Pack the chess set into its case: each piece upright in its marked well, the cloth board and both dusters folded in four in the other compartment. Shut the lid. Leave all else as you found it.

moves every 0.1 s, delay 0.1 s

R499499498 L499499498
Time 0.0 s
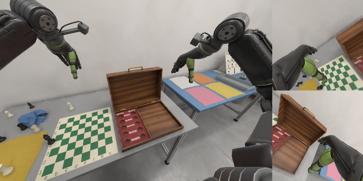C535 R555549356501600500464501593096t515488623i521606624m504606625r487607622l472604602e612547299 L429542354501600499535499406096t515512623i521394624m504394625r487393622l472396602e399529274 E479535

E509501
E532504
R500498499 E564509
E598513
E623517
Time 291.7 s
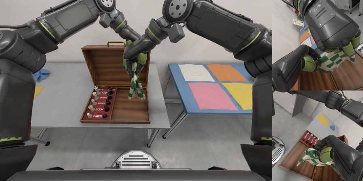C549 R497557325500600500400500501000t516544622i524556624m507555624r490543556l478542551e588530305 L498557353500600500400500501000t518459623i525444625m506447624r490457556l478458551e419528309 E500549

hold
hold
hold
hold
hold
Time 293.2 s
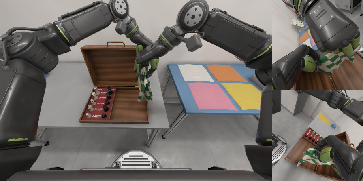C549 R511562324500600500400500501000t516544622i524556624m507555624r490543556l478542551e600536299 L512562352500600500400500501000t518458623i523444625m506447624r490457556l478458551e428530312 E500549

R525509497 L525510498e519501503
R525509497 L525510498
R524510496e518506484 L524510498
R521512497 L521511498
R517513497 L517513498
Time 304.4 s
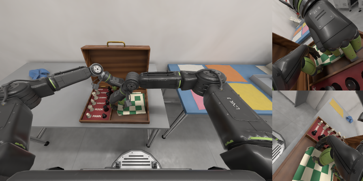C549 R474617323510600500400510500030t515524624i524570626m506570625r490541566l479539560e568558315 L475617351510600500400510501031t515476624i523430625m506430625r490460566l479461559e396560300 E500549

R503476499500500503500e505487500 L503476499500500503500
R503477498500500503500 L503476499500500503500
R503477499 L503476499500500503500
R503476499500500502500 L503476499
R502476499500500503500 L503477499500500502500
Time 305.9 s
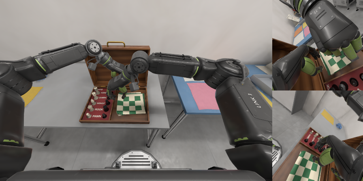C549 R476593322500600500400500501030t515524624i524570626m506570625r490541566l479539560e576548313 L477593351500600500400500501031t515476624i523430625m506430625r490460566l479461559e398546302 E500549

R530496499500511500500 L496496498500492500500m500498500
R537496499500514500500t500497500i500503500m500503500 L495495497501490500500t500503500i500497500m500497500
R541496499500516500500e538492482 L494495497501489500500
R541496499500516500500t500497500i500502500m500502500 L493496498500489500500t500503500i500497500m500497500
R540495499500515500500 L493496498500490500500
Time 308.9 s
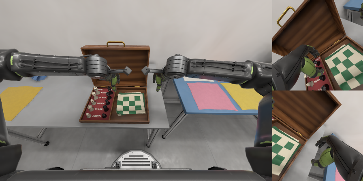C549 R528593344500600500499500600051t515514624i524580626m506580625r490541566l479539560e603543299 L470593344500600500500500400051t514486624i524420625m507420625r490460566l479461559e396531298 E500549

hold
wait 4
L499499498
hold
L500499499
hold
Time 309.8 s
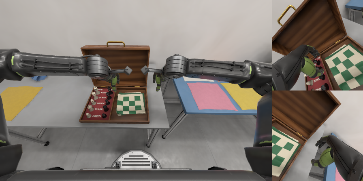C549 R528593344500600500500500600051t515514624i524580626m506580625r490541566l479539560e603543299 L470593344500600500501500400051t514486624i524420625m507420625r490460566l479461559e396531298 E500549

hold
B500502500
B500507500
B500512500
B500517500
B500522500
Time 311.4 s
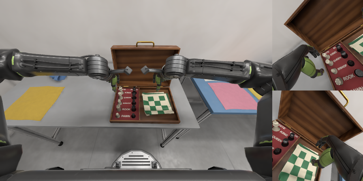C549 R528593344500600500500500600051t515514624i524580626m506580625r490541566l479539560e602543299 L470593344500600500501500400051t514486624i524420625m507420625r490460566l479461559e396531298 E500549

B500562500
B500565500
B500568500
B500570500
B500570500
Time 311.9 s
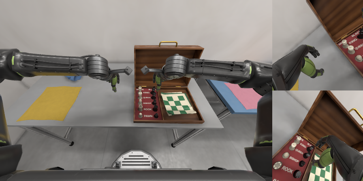C549 R528593344500600500500500600051t515514624i524580626m506580625r490541566l479539560e603543299 L470593344500600500501500400051t514486624i524420625m507420625r490460566l479461559e396531298 E500549

B500571500
B500572500
B500572500
B500572500
B500571500
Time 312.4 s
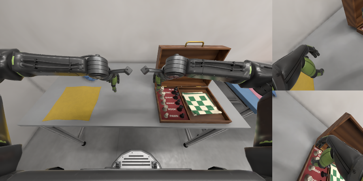C549 R528593344500600500500500600051t515514624i524580626m506580625r490541566l479539560e603543299 L470593344500600500501500400051t514486624i524420625m507420625r490460566l479461559e396531298 E500549

B500570500
B500570500
B500568500
B500566499
B500564499
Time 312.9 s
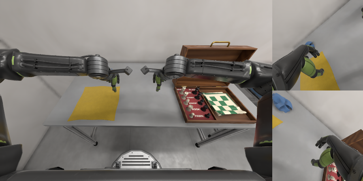C549 R528593344500600500500500600051t515514624i524580626m506580625r490541566l479539560e603543299 L470593344500600500501500400051t514486624i524420625m507420625r490460566l479461559e396531298 E500549

B500561500
B500559501
B500556500
B500553500
B500549500
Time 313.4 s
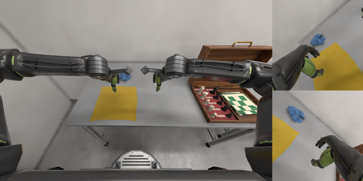C549 R528593344500600500500500600051t515514624i524580626m506580625r490541566l479539560e603543299 L470593344500600500501500400051t514486624i524420625m507420625r490460566l479461559e397531298 E500549

B500545500
B500541500
B500538500
B500533500
B500528500
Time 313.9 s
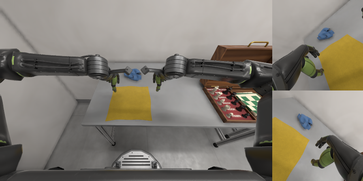C549 R528593344500600500500500600051t515514624i524580626m506580625r490541566l479539560e603543299 L470593344500600500501500400051t514486624i524420625m507420625r490460566l479461559e397531298 E500549

B500523500
L502499499 B500519500
B500514500
B500509500
hold
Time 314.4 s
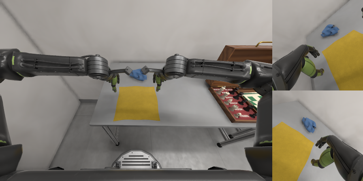C549 R528593344500600500500500600051t515514624i524580626m506580625r490541566l479539560e603543299 L470593344500600500501500400051t514486624i524420625m507420625r490460566l479461559e397531298 E500549

hold
hold
R501505499 L501504499
R500511498 L501511499
R501519498 L502519499
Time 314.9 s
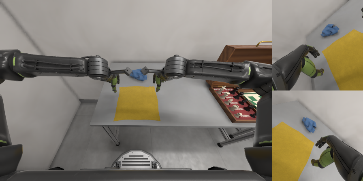C549 R528596344500600500499500600051t515514624i524580626m506580625r490541566l479539560e603544299 L470596344500600500501500400051t514486624i524420625m507420625r490460566l479461559e396532299 E500549

R502524498 L503524498
R502527498 L503526498
R502526498 L503527498
R502526498 L503526499e507512507
R502526498 L503526499
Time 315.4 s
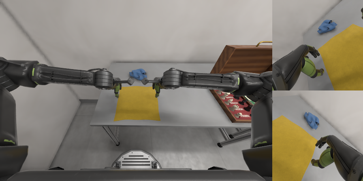C549 R529610343500600500500500600051t515514624i524580626m506580625r490541566l479539560e604552298 L471610343500600499501499400051t514486624i524420625m507420625r490460566l479461559e399540302 E500549

R502526498e499511500 L503526499
R502526498 L502526498
R502522498 L502522498
R501519498 L502519499
R501513499 L501513499
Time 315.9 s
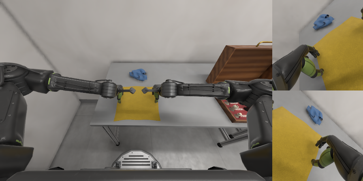C549 R530623343500600500500500600051t515514624i524580626m506580625r490541566l479539560e603559298 L473623343500600499501499400051t514486624i524420625m507420625r490460566l479461559e402548305 E500549

R500508499 L500508499
R500506499 L500505499
R500505499 L500504499
R500505499 L500505499
R500505499 L500505499
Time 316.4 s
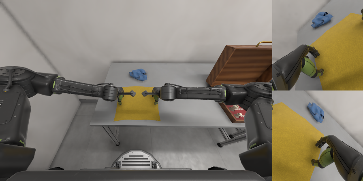C549 R530627343500600500500500600051t515514624i524580626m506580625r490541566l479539560e603561298 L473627343500600500501500400051t514486624i524420625m507420625r490460566l479461559e402550305 E500549

R500505499 L500504499e502501501
R500503499 L500502499e501499501
R500502499 L500501499e502499501
hold
hold
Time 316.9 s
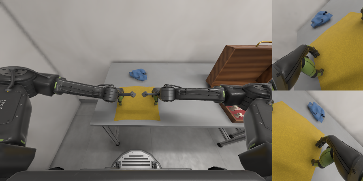C549 R530628343500600500500500600052t515513624i524580626m506580625r490541566l479539560e603562298 L473628343500600500501500400051t514486624i523420625m506420625r490460566l479461559e403550306 E500549

Rt501501500i500499500 L499501499t501499500
Rt501508500i500496500m500497500r500500499l500500499 Lt501492500i500503500m500503500r500500499l500499499
Rt501514498i499493499m500494499r500500497l500500497 Lt501486499i500507500m500506499r500500497l501500498
Rt501519497i499491498m500491498l501500497 Lt501482497i499509499m500509498l501499497
Rt501512498i499493499m500493499r500500497l501501497 Lt501489498m500507499r500500497
Rt500504500i500496500r500500497l501501497 Li500505499r500500497l501500497
Rt500499501m500498501 Lt500502501i500502500m500501501r500500497l500500498
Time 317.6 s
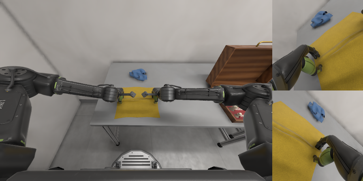C549 R530628343500600500500500600025t516530622i523570624m506571623r490541562l479539556e603562298 L473628343500600500501500400025t516469622i523429624m506429623r490460562l479460556e403550305 E500549

Rt500497501r500500497l500500498 Lt499504502r500500497l500500498
Li500500501
Rt500496502i500501501m500501501r500501500l500500501 Lt500504501m500499501r500500501l501500500
Rt499493502i500503501m500503501r500500502l500500503 Lt500506501i500498501m500498501r500499503l500501502
Rt499492502i500504501m500504501r500499506l500499503 Lt500507501i501497501m500497501r500501504l500501505
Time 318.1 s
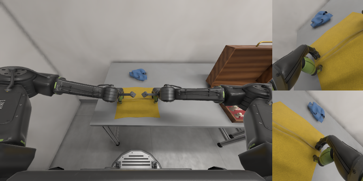C549 R530628343500600500500500600026t516529623i523570625m506570625r490541560l479540554e603562298 L473628343500600500501500400029t515473624i523430625m506429625r490460560l479460554e403550306 E500549

Rt500492501r500499505l500500502 Lt499506500i501497500r500500502
Rt500492501m500503501r500500504l500500502 Lt499505500i501497500m500497500r500500502
Rt500492500 Lt500504500i500497500r500500502
Rt500493500l500500502 Lm500498501l500500501
Rt500499500i500499500m500501500l501500502 Lt500501500i500499500r500499502
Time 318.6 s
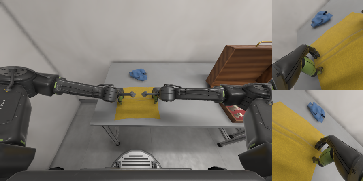C549 R530628343500600500500500600038t515520624i523573626m506573625r490540566l478539558e603562298 L473628343500600500501500400039t515480624i524427625m507426625r490460565l479461559e403550306 E500549

Rt500508499i500496499m500497499r500500499l501500501 Lt500493500i500503500m500502500r500499500l500499500
Rt501515498i500493499m500494499r500500497l501500498 Lt501486498i499507499m500505499r500500498l501499498
Rt502519496i500492498m500492498 Lt501482497i499509499m499508498r500500497
Rt501514497i499494499r500500497l501500497 Lt501486496i499508498m499508498r500500497l501500497
Rt500508498i499495499m500495499r500500497 Lt501491498i500507499m500506499r500500497
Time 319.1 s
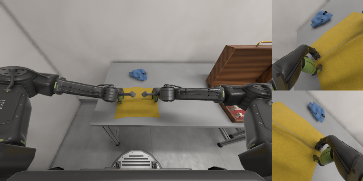C549 R530628343500600500500500600015t516536621i523565624m506566623r490540563l479539557e603562298 L473628343500600500501500400017t516465622i523434624m506433623r491460563l479460558e403550305 E500549

Rt500500501i500498500m500498500r500500497l500500498 Lt500499500i500503500m500502500r500500497l500500498
Rt500501500i500497500m500497500r500500497l500500498 Lt500498500i500503500m500502500r499500497l500500498
Rt500500501m500499501r500500497l500500498 Lt500500501r499500497l500500498
Rt500505499i500496500m500497500l500501498 Lt500496500i500504500m500504500r500499497l500499498
Rt500504500r500501498l500501498 Lt500497500l500499498
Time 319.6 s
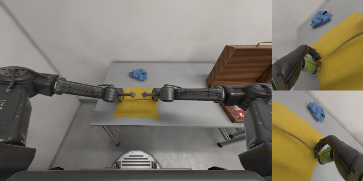C549 R530628343500600500500500600007t516540621i523561624m506562623r490540559l479540554e603562298 L473628343500600500501500400006t516460621i523440624m506438623r490460559l479460554e403550305 E500549

Rt500506498i500496499m500496499l500501498 Lt500494498i499504499m500504499l500499498
Rt500504499i500497499m500496499r499501499 Lt500496499i499504500m500503500r499499499
Rt500501500i500498500m500498500r499501499l500501499 Lt500499500i500502500m500502500l500499499
Rt500499501i500499501m500500501 Lt500501501m500500501r500499499l500499499
Rt499497502i500500501m500501501r500501499 Lt500502501r500498499
Rt499496502i500501501m500501501r500501500 Lt499503501i500500501r500499500l501500501
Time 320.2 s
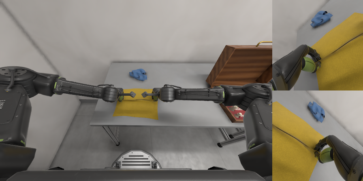C549 R530628343500600500500500600001t516541622i523557624m506559624r490542557l478542551e603562298 L473628343500600500501500400003t516460622i523443624m506442624r490457556l478458551e403550305 E500549

Rr500501501l500500501 Lt499503501i500499501m500499501r500500502l501501502
Rt500498501r500500502l501499502 Lr500501503l501501503
Rt500497501 Lt500502501r500501503l500501503
R500501498499500500500t500494501i500503501m500502501r500500502l501498503 Lt500502501r500501503
R500501497t499490501i501507501m500506501r500498507l500499506 Lr500501503l500501502
R500501497499500500500t499489501i501507501m500506501l500499505 Ll501501502
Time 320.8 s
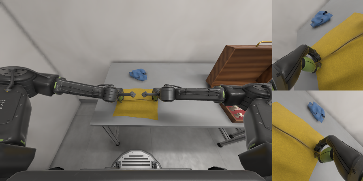C549 R530628343499600500500500600006t515538623i523558625m506560624r490542560l479540554e603562298 L473628343500600500501500400006t515463623i523443625m506441624r490459561l478460555e403550306 E500549

R500501497498500499500t500489501i501509501m500507501 Lr500500502
R500501497t500490501i500508501m500506501r500500502l500500502 Lt500502501r500500502l500500502
R500501498499500500500t500491501i500509501m500507501
R501501498499500500500t500494500i500508500m500506501 Ll500500501
R501501497498500500500t500494500i500508500m500507501
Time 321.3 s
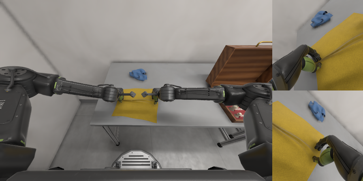C549 R530628342500600498500502600030t515523625i523568625m506568625r490540566l478539560e603561298 L473628343500600500501500400006t515463624i523443625m506441624r490459564l478460558e403550306 E500549

R500501497t500497500i500507500m500506501 Lr500500501
R500501497498500500500t500500501i500506500m500507501
Rt500502500
R500501498
Ri501501500
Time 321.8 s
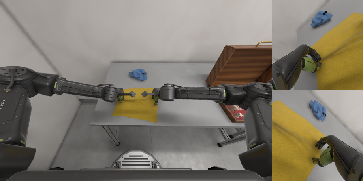C549 R530628341500600496499504600039t515521624i524576625m506575625r490540566l478539560e603561298 L473628343500600500501500400006t515463624i523442625m506441624r490459565l478461558e403550306 E500549

Ri501499501
Rm500502501
Ri500498501
R500502498500500500500i500498500m500501501
R500503498503500500500i500497500m500500501e500500500
R500504497506500500500i500497500m500499501
R500504497507500500500i500498500m500501501
R501504497506500500500t501505499i500497499m500498499r500500499l501500499
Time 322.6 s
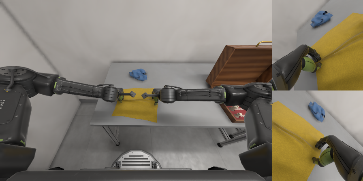C549 R530628341500600503499497600037t515521624i524572626m506574626r490540566l478539560e604562298 L473628343500600500501500400006t515463624i523442625m506441625r490459565l478461558e403550306 E500549

R501505498t501500500i500500499r500501500l501500500
Rr500501500
Rt500498501i500501500m500499500r500500501
hold
Ri500501500
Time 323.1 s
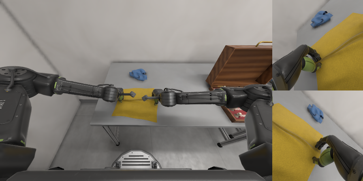C549 R530628341499600506499494600034t515523624i524572625m506572625r490540567l479539560e604562298 L473628344500600500501500400006t515463624i523442625m506441625r490459565l478461558e403550306 E500549

R501505500t501505500i500498500m500497500r500500498l500500499
R501505501t500499500i500501500m500500501r500500499l499500500
R501505502t501505499i500498500m500498499r500500499l500500499
R500505502t500503501i500496501m500496500r500500501l500500501
R500505502t500502501i500496500l501500500
Rt500502501i500495500m500496500
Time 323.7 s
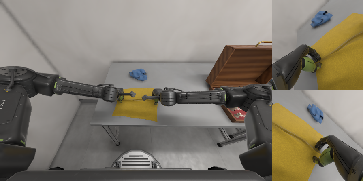C549 R530628342499600506499494600028t515525624i524568626m506568625r490540566l479539560e604562298 L473628344500600500501500400006t515463624i523442625m506441625r490459565l478461558e403550306 E500549

R501505502t501501500i500498500m500499500
R501505502t501506499i499497499m500498499r500500499l500500499
R501505502t500504500i500498500m500498500r499500500l500500501
R500504502i500496500m500496500r499500500l500500501
R500504502t500502501
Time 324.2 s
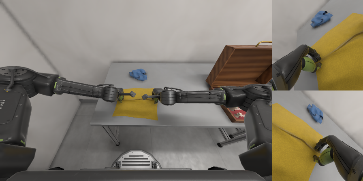C549 R530628343499600506500494600020t515529624i524564625m506564625r490540566l479539560e604562298 L473628344500600500501500400006t515463624i523442625m506441625r490459565l478461558e403550306 E500549

hold
Rt501504499i500498499m500498499r501500499l500500499
Rt502511497i499495498m500495498r501500497l500500497
R501504500t502514495i499493498m500493497l501500497
Rt501511497r500500497l501501497
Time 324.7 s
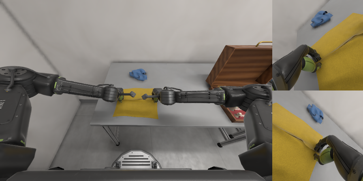C549 R530628343499600506499494600003t516539621i523557623m506558623r490540564l479539557e603563298 L473628343500600500501500400006t515463624i523442625m506441625r490459565l478461558e403550306 E500549

Rr500500497l501501497
Ri499496499m500496499r500500497
Rr500500497l500500498 Lt500502500i501499500l500500501
R500500500499500500500t500504499m500497500r500500497l500500498 L500500499t500503501i501498501m500499501r500500501
R500499500498500500500i500497499l500500498 L500499499t500504501i500497501
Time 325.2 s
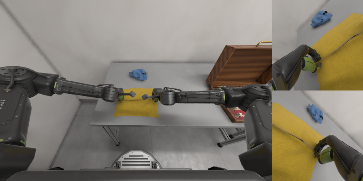C549 R530628343499600506499494600002t516540622i523557624m507557624r491540559l479540554e603562298 L473628343500600500501500400007t515463624i524442625m506441625r490459565l478461559e403550306 E500549

R500498500498500499500t500502500i500497500r500501498l500501498 Lm500498501l501500501
Rt500501500i500498500m499499500 Lt500503500i500498500
R500499499500500500500t500499501i500499500r499501499 Lt500503500m501498500
Rt500498501r499502500 L500499499
Rt500498501m500500501r500501501l500500502
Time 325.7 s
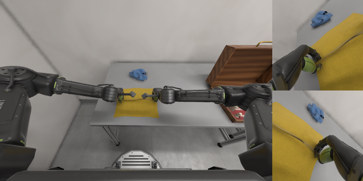C549 R530628343500600504499496600003t515538623i523556624m506556624r490541557l478541552e603562298 L473628343500600500501500400013t515467624i524439625m507439625r490459566l479461560e403550305 E500549

Rt500497501i500500501r500500503l500499503
Rr500499503 Lm500501500
Rt500501500i500498500m500499500l501499502 Lt500496499i500502500
Lt501487496i499506498m499505498r500500498l500500498
Rt500500501i500499500 Lt502480493i499509497m499508496r500500497
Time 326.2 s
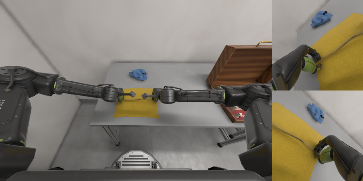C549 R530628343500600504499496600003t515538623i523555625m506556625r490541561l479540555e603562298 L473628343500600500501500400007t515463623i523442625m506441625r490459565l479461559e403550305 E500549

Rr500500501 Lt502483493i499508497m499508496l500500497
Rt500503499i500497499m500497499 Lt501487495r500500497
Rt501508497i500495498m500495498r500501499l500501499 Lr500500497l501499498
Rt501513495i499493497m500493497r500501498l500501498 Lm500506498r500500497l501499498
Rt502517493i498491497m500491496r500500497 Lt502487495i498508498r500500497l500499498
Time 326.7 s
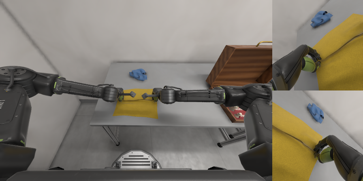C549 R530628343500600504499496600000t516540623i524554625m506554624r490542560l479541554e603562298 L473628343500600500501500400000t516457622i524443624m506444623r490459560l479460555e403550305 E500549

Rt502517493i498491497r500501497l500501498 Ll500500498
Rl500501498 Lm500507497r500499497l500500498
Rr500501498l500501498 Lt502486494i499509496l500499498
Rt502518493i498491496 Lr499499498
Rm499491496 Li499509497r499499499l500499499
R500499499 Lm499507497
